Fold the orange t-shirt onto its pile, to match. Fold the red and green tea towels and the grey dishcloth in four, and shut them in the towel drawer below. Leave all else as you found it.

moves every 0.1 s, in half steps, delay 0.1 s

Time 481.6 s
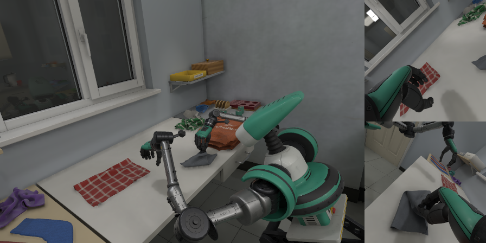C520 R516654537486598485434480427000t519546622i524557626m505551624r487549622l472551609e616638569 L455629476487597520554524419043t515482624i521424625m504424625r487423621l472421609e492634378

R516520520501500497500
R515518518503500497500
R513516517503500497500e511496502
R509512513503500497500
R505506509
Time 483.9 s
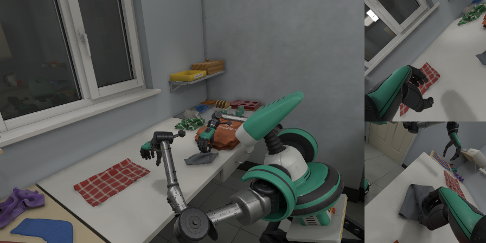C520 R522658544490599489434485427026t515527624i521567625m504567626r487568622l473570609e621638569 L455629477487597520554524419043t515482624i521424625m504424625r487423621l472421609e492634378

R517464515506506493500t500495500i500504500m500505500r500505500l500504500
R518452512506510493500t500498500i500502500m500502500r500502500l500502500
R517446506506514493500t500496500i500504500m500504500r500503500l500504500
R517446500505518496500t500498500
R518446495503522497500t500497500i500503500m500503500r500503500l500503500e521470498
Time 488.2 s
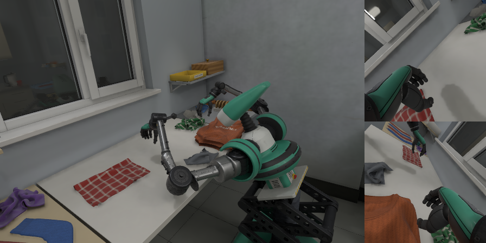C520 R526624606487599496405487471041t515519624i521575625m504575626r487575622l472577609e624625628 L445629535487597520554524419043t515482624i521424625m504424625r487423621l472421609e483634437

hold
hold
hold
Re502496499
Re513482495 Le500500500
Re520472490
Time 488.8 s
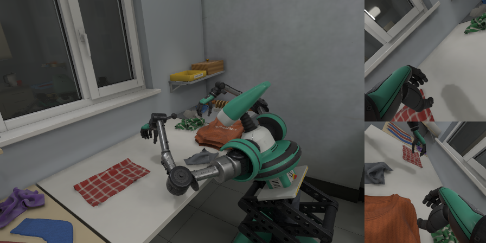C520 R526624606487599496405487471041t515519624i521575625m504575626r487575622l472577609e625624627 L445629536487597520554524419043t515482624i521424625m504424625r487423621l472421609e483634437

Re522468490
Re519468488
Re519470488
R500500500e517470487
Re517470487
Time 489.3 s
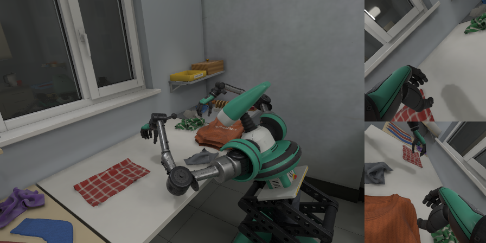C520 R526624606487599496405487471041t515519624i521575625m504575626r487575622l472577609e630615624 L445629536487597520554524419043t515482624i521424625m504424625r487423621l472421609e483634437

Re513476489
hold
hold
hold
hold
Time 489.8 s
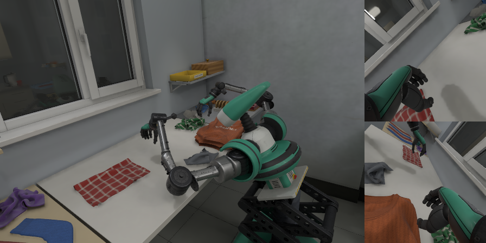C520 R526624606487599496405487471041t515519624i521575625m504575626r487575622l472577609e631612623 L445629536487597520554524419043t515482624i521424625m504424625r487423621l472421609e482635437

R500500504500504500500
R495502510500510500500i500501500r500501500l500501500
R492504518500516500500e496512506
R488504524501522502500e494514507
R486506531501526502500e494514507
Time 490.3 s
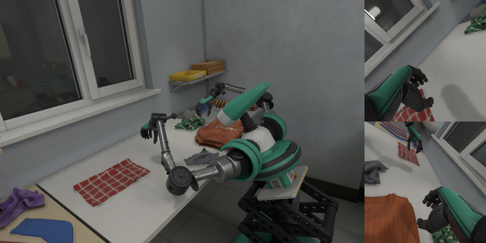C520 R524625609487599497403486481042t515519624i521576625m504575626r487576622l472578609e631614624 L445629536487597520554524419043t515482624i521424625m504424625r487423621l472421609e483634437

R485508534501530502500t500499500m500501500e491512505
R483510534500532500500e490512506
R483514534502532499500e487508505
R483514534502530499500
R485516534500530500500
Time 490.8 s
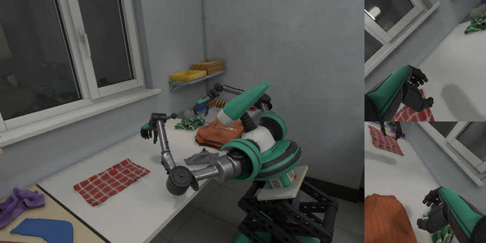C520 R520628618486599501401486508043t515518624i521576625m504576626r487576622l472578609e628616625 L445629536487597520554524419043t515482624i521424625m504424625r487423621l472421609e483634437

R485516534500530500500
R482516532500530500500
R482516532500530500500
R484520532500532500500
R484522532499532498500
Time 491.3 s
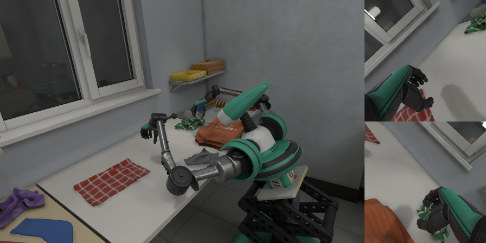C520 R515632627487599504407486535043t515518624i521576625m504576626r487576622l472578609e625615625 L445629536487597520554524419043t515482624i521424625m504424625r487423621l472421609e483634437

R484524532499530498500
R482526532499530498500
R484528530499530496500
R484530530499532496500e469488497
R484530530499532496500e471488496
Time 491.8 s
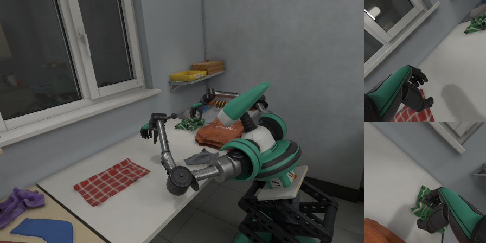C520 R511640635491599505420490559043t515518624i521576625m504576626r487576622l472578609e619614625 L445629536487597520554524419043t515482624i521424625m504424625r487423621l472421609e483634437

R485526527499528496500
R488526524499524496500
R489520517499518498500
R494514513501514497500
R498506505
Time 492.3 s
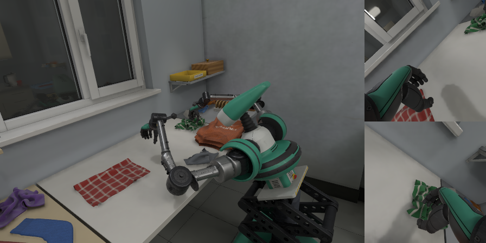C520 R508645641495600505433493574043t515518624i521576625m504576626r487576622l472578609e612613624 L445629536487597520554524419043t515482624i521424625m504424625r487423621l472421609e483634437

hold
hold
R500500500500504500500
R498500501500510500500
R496502501500516500500
R494504502500520500500m500499500r500499500l500499500
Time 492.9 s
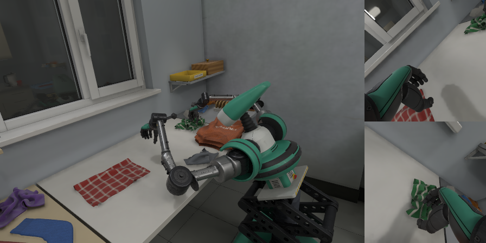C520 R507646642495600506437493578043t515518624i521576625m504576626r487576622l472578609e610613624 L445629536487597520554524419043t515482624i521424625m504424625r487423621l472421609e483634437

R495506504503524501500t501505500i500498500m500498500
R495508504503528501500t500502500r500498500l500498500
R495510504502530499500t500503500e473490491
R494510502502530499500t500507499i500496500m500497499r500498500l500498500e469490491
R494510502502528499500t500501500i500499500m500499500e470490490
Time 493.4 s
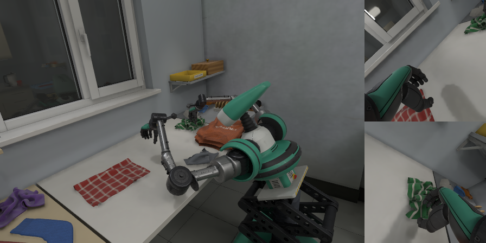C520 R506648643496600508457492590038t515521624i521574625m504574626r487574622l472576609e604611622 L445629536487597520554524419043t515482624i521424625m504424625r487423621l472421609e482635437

R495510504501530502500t500499500
R496514506500532500500
R493514505500534500500
R493514505502536499500
R495514504502534499500
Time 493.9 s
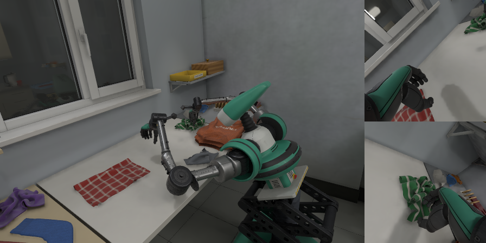C520 R504652644498600508484491598036t515522624i521573625m504573626r487573622l472575609e595610620 L445629536487597520554524419043t515482624i521424625m504424625r487423621l472421609e483634437

R497518503502524499500
R499522503500516500500
R501524502e490502497
R502526499
R501522497
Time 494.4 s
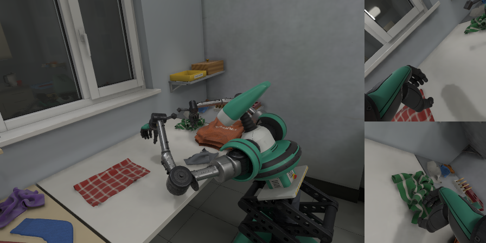C520 R504657645500600509501491600037t515521624i521573625m504573626r487573622l472575609e590612618 L445629536487597520554524419043t515482624i521424625m504424625r487423621l472421609e483634437

R502516499
R500508500
hold
R500500500
hold
